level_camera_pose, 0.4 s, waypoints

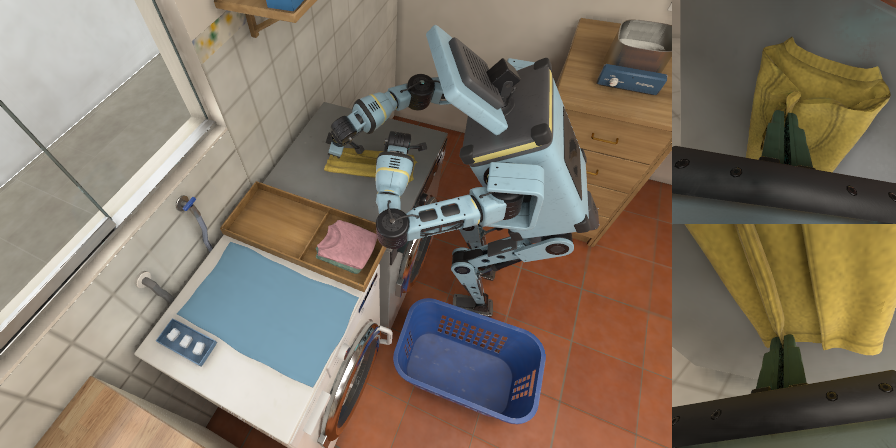R -115 1143 1155, -24 88 42, -31 33 -89, 3. L 118 1130 1072, 2 88 48, -19 47 -86, 3. Base. Camera 2023, -8 82 57, 100 10 0
R471786539476588542469533411003 L530783518502588548481547414003 B500500500

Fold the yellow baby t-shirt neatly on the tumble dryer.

R471786539476587543468535412003 L530783518502587549481549415000
